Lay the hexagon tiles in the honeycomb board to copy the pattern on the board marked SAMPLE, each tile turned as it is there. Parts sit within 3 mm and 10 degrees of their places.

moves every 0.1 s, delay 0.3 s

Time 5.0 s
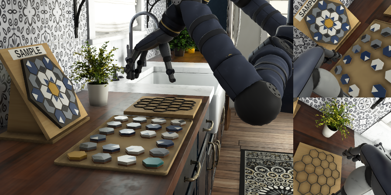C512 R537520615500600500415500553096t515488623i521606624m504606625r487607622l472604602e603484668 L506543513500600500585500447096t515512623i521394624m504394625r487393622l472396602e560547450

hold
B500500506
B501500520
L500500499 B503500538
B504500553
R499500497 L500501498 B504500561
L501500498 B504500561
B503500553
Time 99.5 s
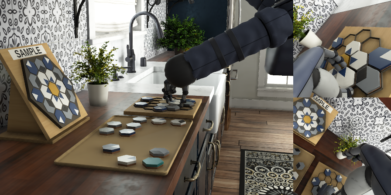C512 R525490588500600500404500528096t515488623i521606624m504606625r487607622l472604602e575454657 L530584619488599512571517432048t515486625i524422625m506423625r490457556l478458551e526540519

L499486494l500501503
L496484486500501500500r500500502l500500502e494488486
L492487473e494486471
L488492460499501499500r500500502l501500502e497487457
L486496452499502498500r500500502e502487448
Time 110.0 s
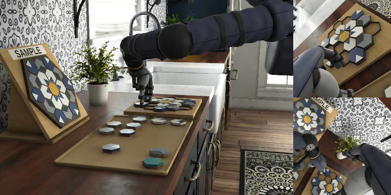C512 R525490588500600500404500528096t515488623i521606624m504606625r487607622l472604602e575454657 L500576590499600501470500405055t515488624i524418625m506418626r490460566l478461560e522518496

L486500446500502500500e514498470
L486500445499502500500e514498473
L486500445499502500500e514498476
L486500446500502499500e513497479
L486500446500502499500e512497482
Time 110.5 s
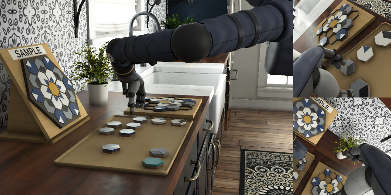C512 R525490588500600500404500528096t515488623i521606624m504606625r487607622l472604602e575454657 L492576561499600501467500406055t515488624i524418625m506418626r490460566l478461560e529518477

L486501445499502500500e511496484
L486502445499502500500
L486504446499502500500
L487506450500502500500
L488507454
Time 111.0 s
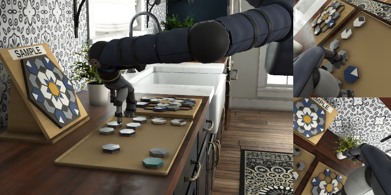C512 R525490588500600500404500528096t515488623i521606624m504606625r487607622l472604602e575454657 L484576528500600500463500407055t515488624i524418625m506418626r490460566l478461560e537516464

L491507466499501500500
L494505480499501500500
L497502492
hold
hold
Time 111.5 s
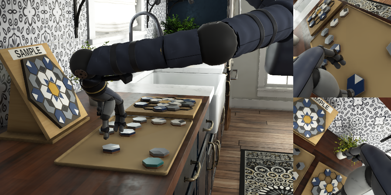C512 R525490588500600500404500528096t515488623i521606624m504606625r487607622l472604602e575454657 L478579505500600501461501408055t515488624i524418625m506418626r490460566l478461560e539517463

hold
L500510500500496500500
L500519501500493500500e503503498
L500520500
L500515501t500496500i500504500m500505500
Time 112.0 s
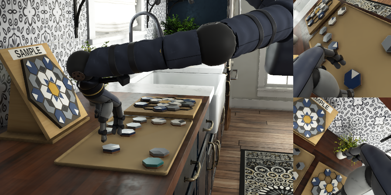C512 R525490588500600500404500528096t515488623i521606624m504606625r487607622l472604602e575454657 L478580503500600500461500408055t515488624i524418625m506418626r490460566l478461560e539518463

L500510501t500495500i500505500
L500505500t500495500i500505500m500505500
Lt500496500i500505500m500506500
Lt500496500i500505500
Lt500501500i500505500m500501500
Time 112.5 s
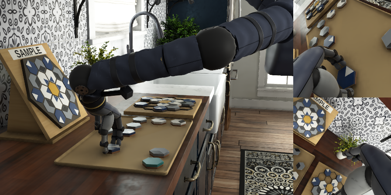C512 R525490588500600500404500528096t515488623i521606624m504606625r487607622l472604602e575454657 L478588503500600500466500406049t515485624i524421625m506422626r490460566l478461560e539520464

L500498500t500496500i500501500m500502499
L500493500t500491499i499502500m500504499r500500498l501499498
L501486501500499500500t501486498i499503499m500505498r500500497
L503481506500498500500t501488498i499505499r500500497l501500497
L505480514500497500500t501487498i500507499m500507498r500500497l500500497
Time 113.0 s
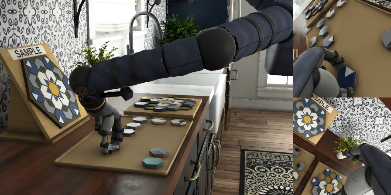C512 R525490588500600500404500528096t515488623i521606624m504606625r487607622l472604602e575454657 L478589503500600500466500406044t515484625i524426626m506425626r490460566l478461560e539520464

L509483527500494500500r500500497
L513489539500491500500r500500497l500500498
L516495548500490500500r500500497l501499498e503496496
L517498551500489500500e499496500
L518499552501489500500r500499497l500499498e497499503
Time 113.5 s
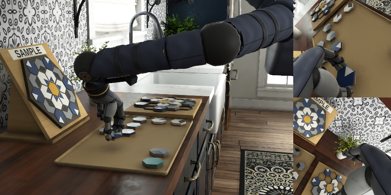C512 R525490588500600500404500528096t515488623i521606624m504606625r487607622l472604602e575454657 L480580509500600500471500404041t515482624i524426626m506426625r490460562l479460556e541517461

L518499552501488500500e496502505
L518500552501488500500e492501509
L518500552500489500500r499499499l500499499e489499512
L517500552500489500500e486500517
L517499552501488500500e484500521
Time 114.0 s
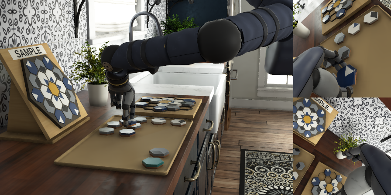C512 R525490588500600500404500528096t515488623i521606624m504606625r487607622l472604602e575454657 L489579536500600500491500400041t515482624i524426626m506426625r491459558l479459552e540516461

L518499552501488500500r500498499l500500499
L518499551500488500500
L518499552500488500500
L518500552501488500500
L517500552501488500500
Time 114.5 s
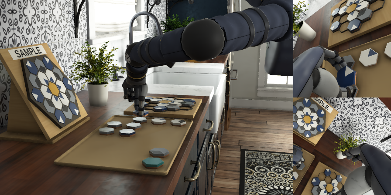C512 R525490588500600500404500528096t515488623i521606624m504606625r487607622l472604602e575454657 L499579567500600500514500401041t515482624i524426626m506426625r490458556l478458551e530516474

L517500551500489500500e485507543
L517499552500488500500e487508547
L518499552500488500500e490509550
L518500552500488500500e493509552
L517499552501488501500
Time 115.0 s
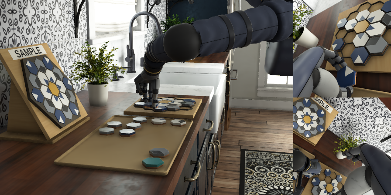C512 R525490588500600500404500528096t515488623i521606624m504606625r487607622l472604602e575454657 L508579595500600500535500406041t515482624i524426626m506426625r490457556l478458551e522519496

L518500551501489501500
L518500551500489500500
L518501551500488500500e509504558
L518501551500488501500
L516503549500489501500
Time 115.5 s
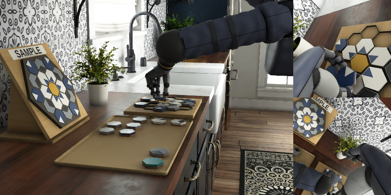C512 R525490588500600500404500528096t515488623i521606624m504606625r487607622l472604602e575454657 L516579621500600500552500415041t515482624i524426626m506426625r490457556l478458551e520524519

L515504544500491500500
L511504531501493500500
L507502519501496501500
L502501508500498501500
hold
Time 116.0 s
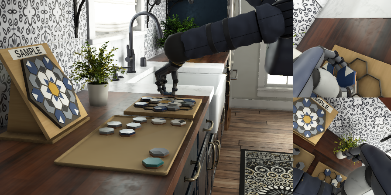C512 R525490588500600500404500528096t515488623i521606624m504606625r487607622l472604602e575454657 L525580647500600499569499427041t515482624i524426626m506426625r490457556l478458551e528527549

hold
hold
L501505500
L500509500
L500510500
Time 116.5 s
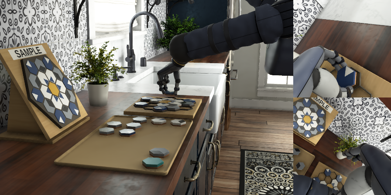C512 R525490588500600500404500528096t515488623i521606624m504606625r487607622l472604602e575454657 L526581652500600500572500430041t515482624i524426626m506426625r490457556l478458551e531527555

L500508500t501491499i499505499m500505500
L500505500t500497500i500502500m500502500
L500503500t500501500i500499500m500499500
Lt500502500i500498500m500498499
Lt500503500i500496500m500496500
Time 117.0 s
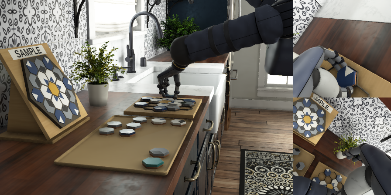C512 R525490588500600500404500528096t515488623i521606624m504606625r487607622l472604602e575454657 L526585652500600500572500430042t515482625i524426626m507425626r490457556l478458551e532530555

L500500500t500504500i500495500m500496500
L500498500t500504500i500493500m500495500r500502504l500502504
L500493500i500496500r500501503l500501503e497492499
L500487499t500501500r500502506l501502506
L498483494r500500504l501501504
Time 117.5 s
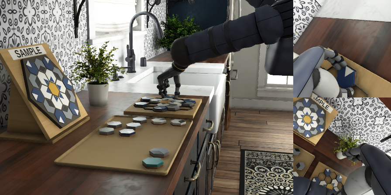C512 R525490588500600500404500528096t515488623i521606624m504606625r487607622l472604602e575454657 L527586652500600500572500430050t515486625i524422626m507422625r490457556l478458551e532530555

L495483487500501500500r500500504l500500503
L489486474500502500500r500500502l500500502
L485489462500502500500r500500502
L482494455500502499500
L481498452500503499500r500501501l501500501e485497451
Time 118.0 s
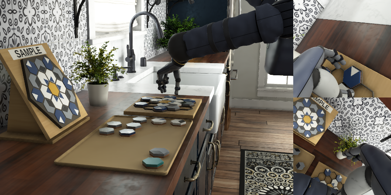C512 R525490588500600500404500528096t515488623i521606624m504606625r487607622l472604602e575454657 L525578649499600500571500429056t515489625i524418626m507418625r490459563l478461558e528525549

L481501451500503500500r500501501e488496449
L481500451500503500500r500501501e491494447
L481500451
L480500451499503499500
L480501451499503500500
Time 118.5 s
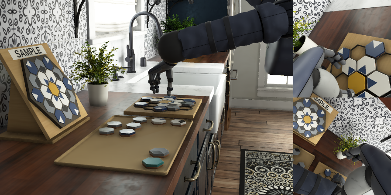C512 R525490588500600500404500528096t515488623i521606624m504606625r487607622l472604602e575454657 L515576624499600500568501426056t515489625i524418626m507418625r490460565l479461559e520524522

L481500451500503500500e505491451
L481502451500503500500
L481504452500503500500
L482506454500502499500
L484506459500502499500
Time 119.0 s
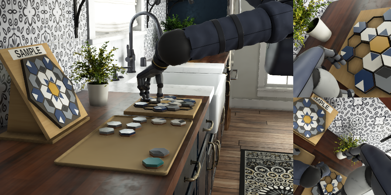C512 R525490588500600500404500528096t515488623i521606624m504606625r487607622l472604602e575454657 L506576600499600500564501423056t515489625i524418626m507418625r490460566l479461559e521521500

L488506470
L492506482499501500500
L497503492
hold
hold
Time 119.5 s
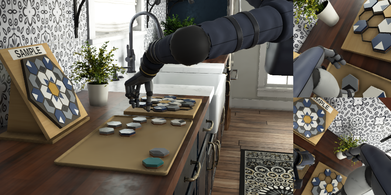C512 R525490588500600500404500528096t515488623i521606624m504606625r487607622l472604602e575454657 L497579577500600501561500421056t515489625i524418626m507418625r490460566l479461559e528519479

hold
L499510500500499500500
L499519500500498500500e500507503
L500521500e500507503
L500515500t500496500i500504500m500504500
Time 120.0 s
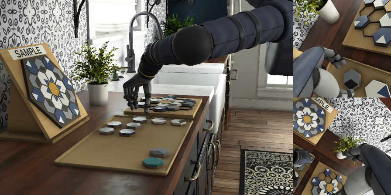C512 R525490588500600500404500528096t515488623i521606624m504606625r487607622l472604602e575454657 L496580575500600500560500420056t515489625i524418626m507418625r490460566l479461559e529519478

L500510500t500495500i500505500m500505500
L500504500i500505500m500505500
L500501500t500496500i500506500m500505500
Lt500496500i500506500m500505500
Lt500496500i500506500m500505500
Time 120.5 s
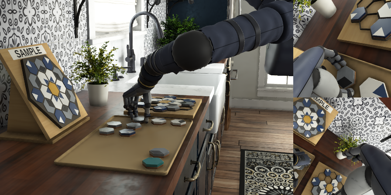C512 R525490588500600500404500528096t515488623i521606624m504606625r487607622l472604602e575454657 L496589575500600500562500421050t515486625i524421626m507422625r490460566l479461559e529523479

L500499500t500496499i499502499m500501499
L500493500t500491499i499503499m500502499r500499498l500500498
L501486501t501487498i499505499m500504499r500500497
L502481507r500500497l501500497
L504480515500499499500t501488498i499507499m499506499r500500497
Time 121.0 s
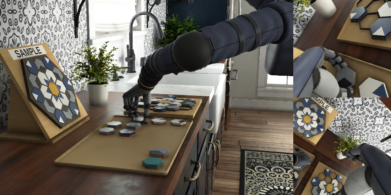C512 R525490588500600500404500528096t515488623i521606624m504606625r487607622l472604602e575454657 L496589575500600500562500421043t515484625i524426626m507426625r490460566l479461559e529522479

L507484529499498499500i499508499r500500497l501500498
L510489542497498498500r500500497l500500498
L512494551497498498500e483500551
L513497554497498498500i500507499r500499497l500500498e486500556
L513500555497497498500e490501559
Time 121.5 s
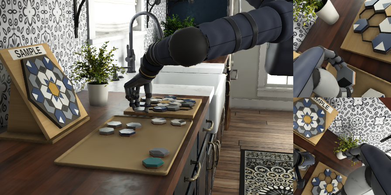C512 R525490588500600500404500528096t515488623i521606624m504606625r487607622l472604602e575454657 L498580581501600499563499422042t515482624i523426626m506426625r490460561l479461556e526520484

L514500555497497498500r500499498l500499498
L514499555498497498500
L513498555498497498500r499499499
L513500555497497498500e509499559
L513502554497498498500r499499499l500499499e514499559
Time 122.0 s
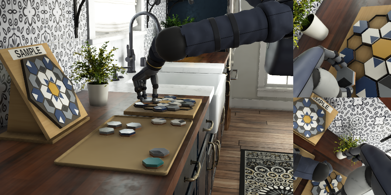C512 R525490588500600500404500528096t515488623i521606624m504606625r487607622l472604602e575454657 L505579613506600493567491426041t515482624i524426626m506426625r491459558l479460552e520521520

L513502551498498498500e518500555
L512502546499497498500e520499550
L508502533499498499500
L504502520
L502501508
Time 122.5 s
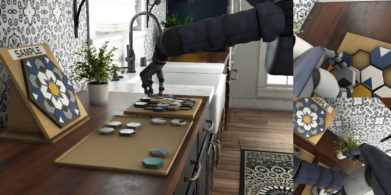C512 R525490588500600500404500528096t515488623i521606624m504606625r487607622l472604602e575454657 L512579639511599489569484430041t515482624i524426626m506426625r490458556l478459551e525521546

hold
hold
L500500500
hold
L500504502
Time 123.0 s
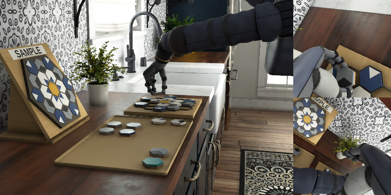C512 R525490588500600500404500528096t515488623i521606624m504606625r487607622l472604602e575454657 L514580649512598488570483431041t515482624i524426626m506426625r490458556l478459551e531521557

L500507502500499500500
L501509501
L501508500t501491499i499505499m500504499r500499499
L500505500t500497500i500502500m500501500r500499500
L500502500t500501500i500499500m500499500r500501500
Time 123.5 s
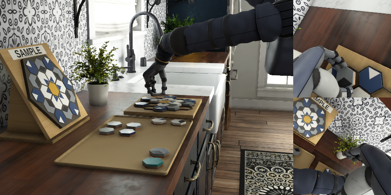C512 R525490588500600500404500528096t515488623i521606624m504606625r487607622l472604602e575454657 L514582650512598488571483431041t515482624i524426626m506426625r490458556l478459551e532522558

Lt500502500i500498500m500498500r500501500
Lt500503500i500497500m500497500
Lt500504500i500496500m500496500
L500498499i500494500m500494500r500501502l500500503
L500494500r500501506l500501503
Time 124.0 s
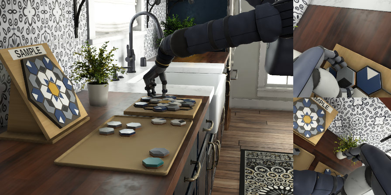C512 R525490588500600500404500528096t515488623i521606624m504606625r487607622l472604602e575454657 L514584650512599488571483432045t515484625i524425626m506425625r490458556l478459551e532523558

L500489499r500501505l501502506
L500486494
L500485486501500501500r500500502l500500503
L499487474r500500502l500500502
L499491462502499501500r500500502e480494459
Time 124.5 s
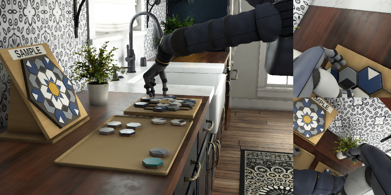C512 R525490588500600500404500528096t515488623i521606624m504606625r487607622l472604602e575454657 L514581649512599488571483432055t515488625i524418626m506418625r490460562l479461556e531522557

L499496453502499502500r500500502
L499499450502499502500r500500502l501500501
L499500449501499502500r500500502
L499500450501499502500
L500501450502499501500e496501449
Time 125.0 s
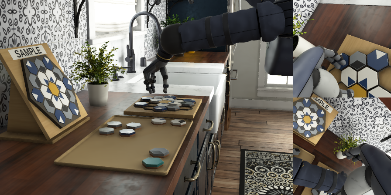C512 R525490588500600500404500528096t515488623i521606624m504606625r487607622l472604602e575454657 L514576634509599491572487432056t515488625i524418626m506418625r490460564l478461559e523520540

L500501450502499501500e499498448
L499500449502499502500e503499448
L499501449501499502500e506498448
L499503450501499502500e510499448
L499504451502499502500e514498449
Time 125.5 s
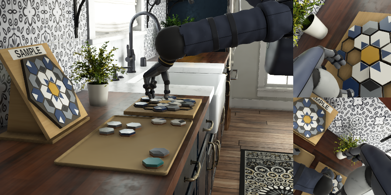C512 R525490588500600500404500528096t515488623i521606624m504606625r487607622l472604602e575454657 L513576607506600495574493433056t515488625i524418626m506418625r490460566l479461560e520520512

L499506453502499502500
L499507458501499501500
L500506469501499501500
L500505481
L500503492
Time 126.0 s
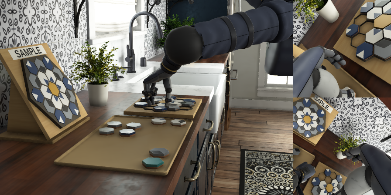C512 R525490588500600500404500528096t515488623i521606624m504606625r487607622l472604602e575454657 L513578581501600499575499434056t515488625i524418626m506418625r490460566l479461560e526520484

hold
hold
hold
L499510499
L499519498
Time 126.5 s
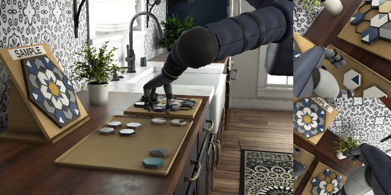C512 R525490588500600500404500528096t515488623i521606624m504606625r487607622l472604602e575454657 L513580571500600500576500435056t515488625i524418626m506418625r490460566l479461560e531520474

L499521499
L499516500t500496500i500504500m500504500
L500510500t500495500m500505500
L500504500i500505500m500505500
L501501500t500496500i500506500m500505500
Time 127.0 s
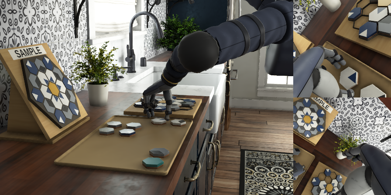C512 R525490588500600500404500528096t515488623i521606624m504606625r487607622l472604602e575454657 L512586571500600500576500435056t515488625i524418626m506418625r490460566l479461560e532523475

Lt500496500i500506500m500505500
Lt500500499i500506500m500505500
L500499501t500497499i500502499m500501499
L500493500t501491499i499503499m500502499r500500498l500500498
L500486501t501486499i499504499m500503499r500500497e497490501
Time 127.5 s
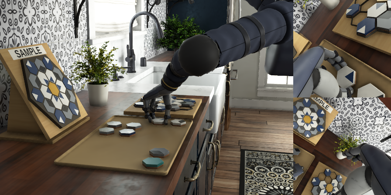C512 R525490588500600500404500528096t515488623i521606624m504606625r487607622l472604602e575454657 L512589571500600500576500435044t515483625i524425626m506425626r490460566l479461560e532525475

L500481506t501487498i499506499m500504499r500500497l501500497
L499480513499500499500i499507499m500506499r500500497
L498484525498501498500t501488498r500500497l501500497
L497489537497501498500r500500497
L496494544497501497500r500500497l500500498
